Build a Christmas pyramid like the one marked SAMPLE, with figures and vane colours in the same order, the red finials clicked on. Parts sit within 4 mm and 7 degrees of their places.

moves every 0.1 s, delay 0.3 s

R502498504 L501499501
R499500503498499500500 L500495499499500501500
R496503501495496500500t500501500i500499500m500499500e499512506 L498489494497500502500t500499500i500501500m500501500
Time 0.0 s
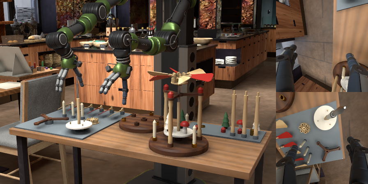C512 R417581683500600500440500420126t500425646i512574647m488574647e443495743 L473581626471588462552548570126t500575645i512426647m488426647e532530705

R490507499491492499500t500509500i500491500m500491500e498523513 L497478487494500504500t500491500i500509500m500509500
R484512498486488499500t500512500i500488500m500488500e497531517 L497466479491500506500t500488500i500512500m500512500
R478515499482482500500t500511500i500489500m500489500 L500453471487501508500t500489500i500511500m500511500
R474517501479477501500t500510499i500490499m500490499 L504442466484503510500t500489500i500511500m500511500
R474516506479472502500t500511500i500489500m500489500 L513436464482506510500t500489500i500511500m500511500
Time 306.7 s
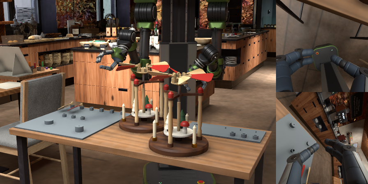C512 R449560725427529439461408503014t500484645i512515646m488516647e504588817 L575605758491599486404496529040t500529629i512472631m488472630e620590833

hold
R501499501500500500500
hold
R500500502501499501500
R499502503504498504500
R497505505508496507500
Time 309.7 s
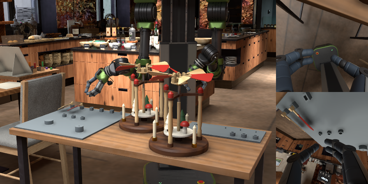C512 R430601741434573483560537429014t500484645i512515646m488516647e505588818 L575605757491599486404496529040t500529629i512472631m488472630e620590833

R483526507536503503500
R482527507533506502500
R481526508528508502500
R481522510521508501500
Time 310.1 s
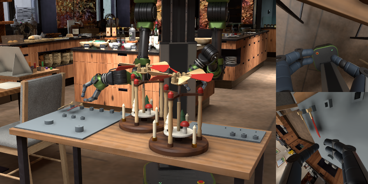C512 R424609744431572512560565454014t500484645i512515646m488516647e503587812 L575605758491599486404496529040t500529629i512472631m488472630e620590833

R483517511514506501500
R487511509508504501500
R493506506
R497501503501500500500
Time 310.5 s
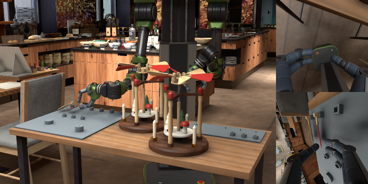C512 R417618748432562540555579472014t500484645i512515646m488516647e496583800 L575605757491599486404496529040t500529629i512472631m488472630e620590833

hold
hold
hold
R497502504
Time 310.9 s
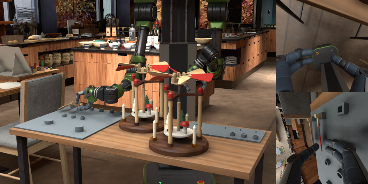C512 R415620749433560543554580474014t500484645i512515646m488516647e495582798 L575605758491599486404496529040t500529629i512472631m488472630e620590834

R493504506
R489507508
R488507509
R488507508
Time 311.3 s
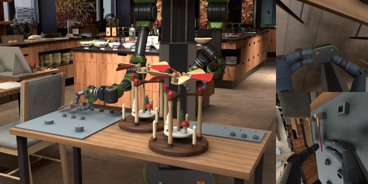C512 R414620750433560543555580474014t500484645i512515646m488516647e495582799 L575605757491599486404496529040t500529629i512472631m488472630e620590833

R490506507
R494503505
hold
hold
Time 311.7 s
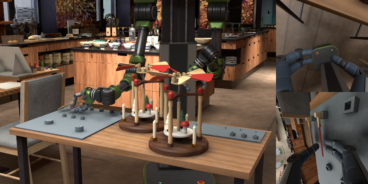C512 R410623752433560543555580474014t500484645i512515646m488516647e494582799 L575605757491599486404496529040t500529629i512472631m488472630e620590833

Rt500503500i500497500m500496500
Rt500504500i500496500m500495500
Rm500495500
Rt500504500i500496500m500495500
Rt500504500i500496500m500495500
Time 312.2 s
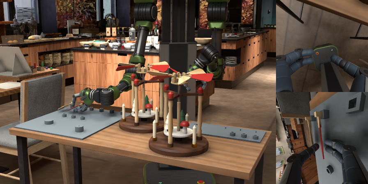C512 R409624753433560543555580474014t500484645i512515646m488515647e493582799 L575605757491599486404496529040t500529629i512472631m488472630e620590833

Ri500496501m500495500
Rt500504501i500496501m500495500
Rt500499500i500495500m500499500
Rt500506497i500496497m500495497
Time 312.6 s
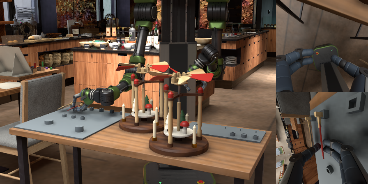C512 R409624753433560543555580474003t500489645i512510646m488509647e493582799 L575605757491599486404496529040t500529629i512472631m488472630e620590833

Rt500513493i500491495m500490495
Rt500519490i500488493m500486493
Rt500517491
Rm500486493
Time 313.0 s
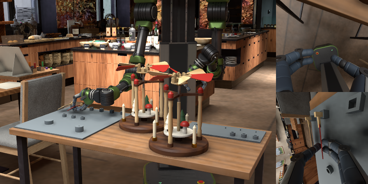C512 R409624753433560543555580474000t500491645i512507646m488506646e493582799 L575605757491599486404496529040t500529629i512472631m488472630e620590833

hold
hold
R501489501
R501479499498501500500
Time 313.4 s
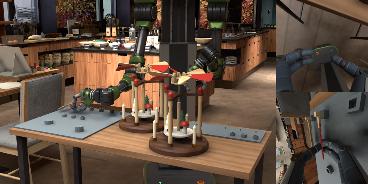C512 R409624753433560543555580474000t500492644i512506646m488506646e493582800 L575605757491599486404496529040t500529629i512472631m488472630e620590833

R500465491491501500500
R500458481482502500500
R501457469470502499500
R502463461461503498500
R504473456456505496500
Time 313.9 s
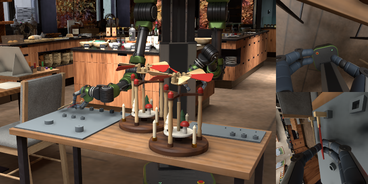C512 R409617751433562540554578470000t500493644i512507646m488506646e494582800 L575605758491599486404496529040t500529629i512472631m488472630e620590833

R506482455454507495500
R507488456454510493500
R508490457454512492500
R510490459455514490500
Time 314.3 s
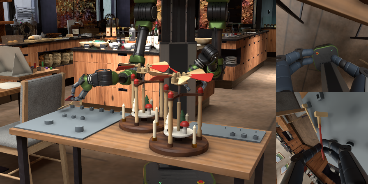C512 R410606738436576512554556438000t500493644i512507646m488506646e492581797 L575605757491599486404496529040t500529629i512472631m488472630e620590833

R511489460456516489500
R513487460457517488500
R514486461458519486500
R516483462459520484500
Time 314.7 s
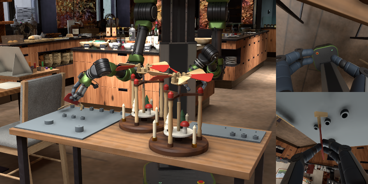C512 R412604724441579483548517414000t500493644i512507646m488506646e491579794 L575605757491599486404496529040t500529629i512472631m488472630e620590833

R518481463461521482500
R521480465463522480500
R523479466464523478500
R525478468466523475500
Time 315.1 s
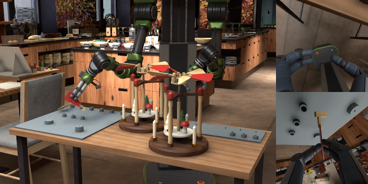C512 R416599710446573457528467410000t500493644i512507646m488506646e489578792 L575605757491599486404496529040t500529629i512472631m488472630e620590834

R527478470468524473500
R529475473471524470500
R529472476473524468500
R529468479476524466500
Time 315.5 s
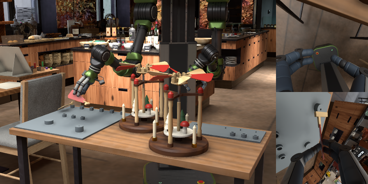C512 R423593697449563442493430429000t500493644i512507646m488506646e487576789 L575605757491599486404496529040t500529629i512472631m488472630e620590834

R529465482479523464500
R530460485481522462500
R530455488484521460500
R532450493487519458500
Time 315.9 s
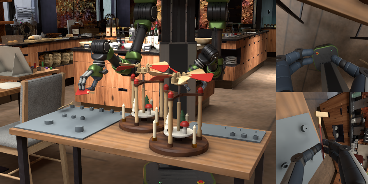C512 R433584688453561436450422462000t500493644i512507646m488506646e486574786 L575605757491599486404496529040t500529629i512472631m488472630e620590834

R534446497490517456500
R539444503494514455500
R542445508498511453500
R546448515503507453500
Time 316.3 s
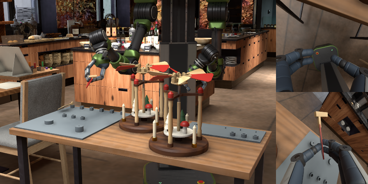C512 R443570684465567434415448493000t500493644i512507646m488506646e482571783 L575605757491599486404496529040t500529629i512472631m488472630e620590834

R549453522507504453500
R550458528512500454500
R551463533517497455500
R551468539521493457500
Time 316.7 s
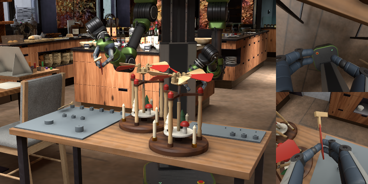C512 R457553685493575435400498508000t500493644i512507646m488506646e477566779 L575605757491599486404496529040t500529629i512472631m488472630e620590834

R550474543523490459500
R552485548524485462500
R553499551522480465500
R551517546516479472500
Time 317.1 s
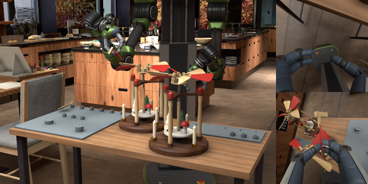C512 R475540695534579448412546511000t500493644i512507646m488506646e474564779 L575605758491599486404496529040t500529629i512472631m488472630e620590834

R545532538509481479500
R534537526504487487500
R523533517501492492500
R512521509
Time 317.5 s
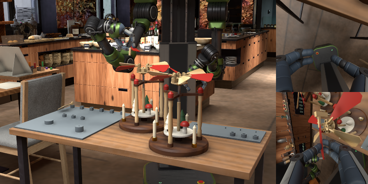C512 R492538711571567477434574511000t500493644i512507646m488506646e478569783 L575605758491599486404496529040t500529629i512472631m488472630e620590834

R505511504t500515492m500485492
R502504502500499500500
hold
hold
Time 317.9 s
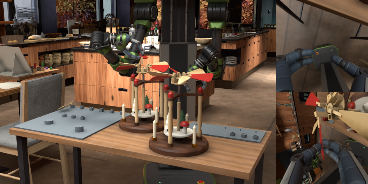C512 R502549719581558488442582506000t500493644i512507646m488506646e485576790 L575605758491599486404496529040t500529629i512472631m488472630e620590833

R501499501
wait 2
R503500502498500504500
R506502503496500507500
R506503503
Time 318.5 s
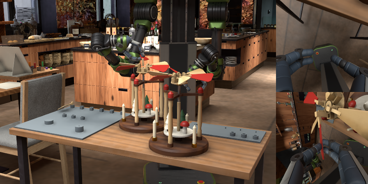C512 R502550719581558489442581506000t500493644i512507646m488506646e485576790 L575605757491599486404496529040t500529629i512472631m488472630e620590833

R504504502498500504500
hold
hold
R501503501
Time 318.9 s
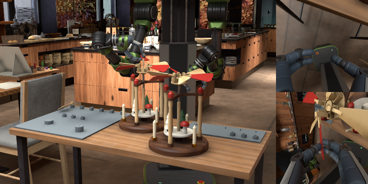C512 R503551719577562487438578504000t500493644i512507646m488506646e485576790 L575605757491599486404496529040t500529629i512472631m488472630e620590834

R501505502
R501508502
R501508502
R501509501
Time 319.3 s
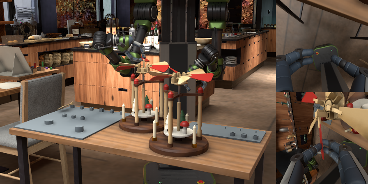C512 R503552719577563487437578503000t500493644i512507646m488506646e486576791 L575605757491599486404496529040t500529629i512472631m488472630e620590833

R501508501
hold
R500502501
hold
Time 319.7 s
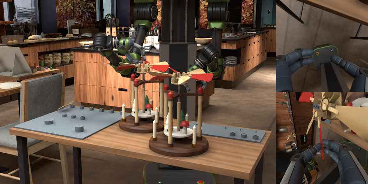C512 R503555719577563487437578503000t500493644i512507646m488506646e486577792 L575605758491599486404496529040t500529629i512472631m488472630e620590833

hold
R501499501
hold
Rt500508497i500494498m500492497
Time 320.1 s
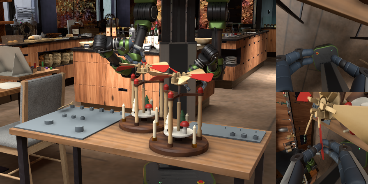C512 R503557719577563487437578503000t500493644i512507646m488506646e487577792 L575605757491599486404496529040t500529629i512472631m488472630e620590833

Rt500499500i500499500m500499500
R500499502t500498500i500501500m500501500
R499498502t500498500i500503500m500503500
Rt500497499i500504499m500504499
R499498501t500495500i500506500m500507500
R496496502t500495501i500506500
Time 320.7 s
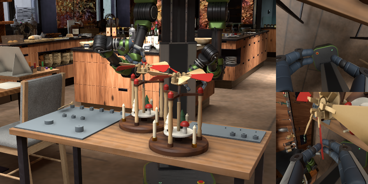C512 R503556719577563487437578503000t500490644i512508646m488507646e487577792 L575605757491599486404496529040t500529629i512472631m488472630e620590833

R490493503m500505501
R480486503499502501500t500498501
R469479502498505504500
R460474498495510509500
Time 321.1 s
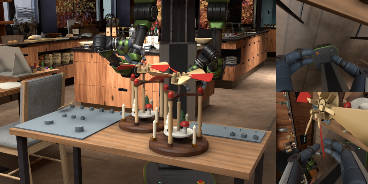C512 R502556719577563487437578503010t500486644i512513646m488513646e486577792 L575605757491599486404496529040t500529629i512472631m488472630e620590833

R457473493491516516500t500499500
R457478488487521521500
R458486484484522524500
R459496483482520527500
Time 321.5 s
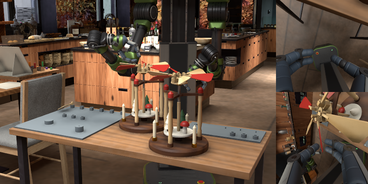C512 R491549719572567479433574505014t500484645i512515646m488515647e479574790 L575605757491599486404496529040t500529629i512472631m488472630e620590834

R458504483481517529500
R458512484482514531500
R459520484484511533500
R460528486487508535500
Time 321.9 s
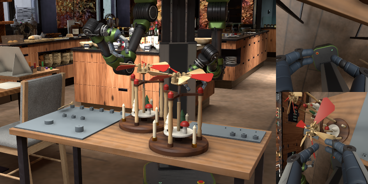C512 R478546714548576455419558511015t500484645i512515646m488515647e476572790 L575605758491599486404496529040t500529629i512472631m488472630e620590834

R462534487490505537500
R465540490494502538500
R468544494498499539500
R472546498502497539500
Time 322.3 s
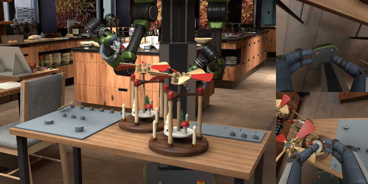C512 R463552707512576436405527515015t500483645i512515646m488515647e478575793 L575605758491599486404496529040t500529629i512472631m488472630e620590833

R477547502506494538500
R480546505509491537500
R483545508511489536500
R484542511513487534500
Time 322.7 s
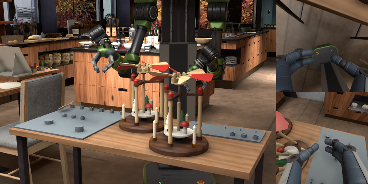C512 R449568704475570433403480514015t500483645i512515646m488515647e486580799 L575605757491599486404496529040t500529629i512472631m488472630e620590833

R485538513515485533500
R486533514515485530500
R488528514515486526500
R490521512513488520500
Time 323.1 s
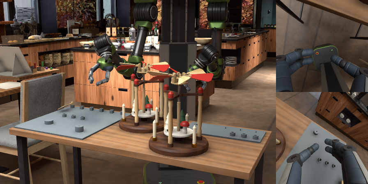C512 R443581706458565437416446500015t500483645i512515646m488515647e491583803 L575605757491599486404496529040t500529629i512472631m488472630e620590833

R493515510511491515500
R496509507507494509500
R498505504504497505500
hold
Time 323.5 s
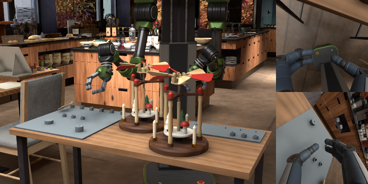C512 R438591710449561439438425477015t500483645i512515646m488515647e494585806 L575605758491599486404496529040t500529629i512472631m488472630e620590833

hold
R501499501
hold
hold
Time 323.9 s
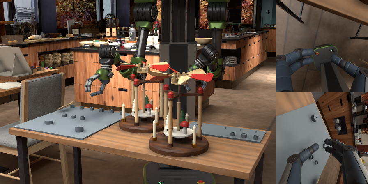C512 R437594712447560440446422469015t500483645i512515646m488515647e495585807 L575605757491599486404496529040t500529629i512472631m488472630e620590833

R499501503502498503500
R497504505505496506500
R494509509509493510500
R492513512513490513500
R489516517518486517500
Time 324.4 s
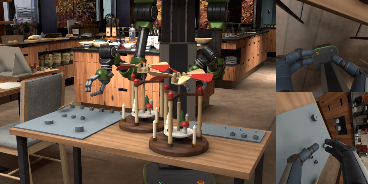C512 R437595712446560441449421466015t500483645i512515646m488515647e496585807 L575605757491599486404496529040t500529629i512472631m488472630e620590833

R486518520522483519500
R485520523526482519500
R484520525528481519500
R485519526529481518500
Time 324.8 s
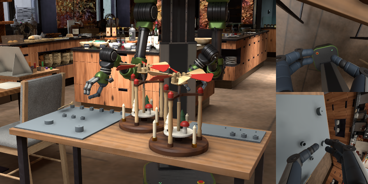C512 R434599716445561443465421449015t500483645i512515646m488515647e496585808 L575605757491599486404496529040t500529629i512472631m488472630e620590833

R485518527530482517500
R485516528531482516500
R484515528532483515500
R484513528532483514500
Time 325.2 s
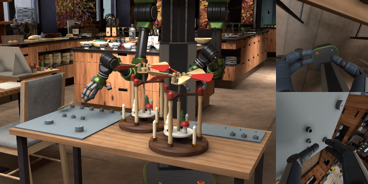C512 R428607725443566452499441420015t500483645i512515646m488515647e498586810 L575605757491599486404496529040t500529629i512472631m488472630e620590833

R484511528533484513500
R485509527533484512500
R485507526534484512500
R485506525534485511500
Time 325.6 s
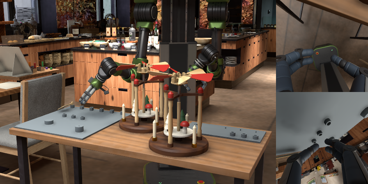C512 R423611733440572464521470407015t500483645i512515646m488515647e499587811 L575605757491599486404496529040t500529629i512472631m488472630e620590833

R484505524534485510500
R485504524535486509500
R485503523536486508500
R485502521536487508500
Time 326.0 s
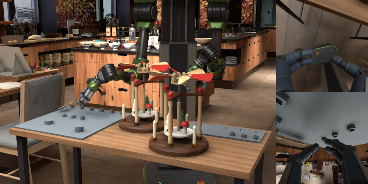C512 R417614742436575481540511409015t500483645i512515646m488515647e499587813 L575605758491599486404496529040t500529629i512472631m488472630e620590833

R485503520536488507500
R484504518536488506500
R484505516536488505500
R483507513533489504500
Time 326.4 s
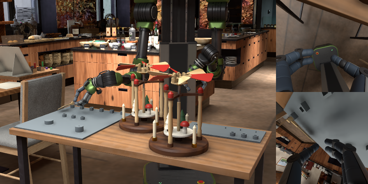C512 R412615750431573501551549429015t500483645i512515646m488515647e500587813 L575605757491599486404496529040t500529629i512472631m488472630e620590833

R482508512528491503500
R482508510521494502500
R483508509514496502500
R489505506508497501500
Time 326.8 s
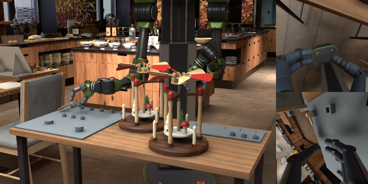C512 R406617756426565520555574461015t500483645i512515646m488515647e499587813 L575605757491599486404496529040t500529629i512472631m488472630e620590833

R495503504
hold
hold
hold
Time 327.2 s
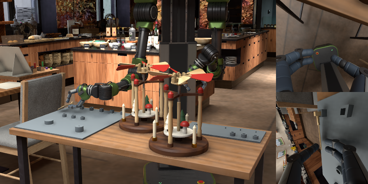C512 R401620758424560526555580477015t500483645i512515646m488515647e497587812 L575605757491599486404496529040t500529629i512472631m488472630e620590833

R496501503499501500500
R491504504498501499500
R487506506
R487507506
R488506506499500500500
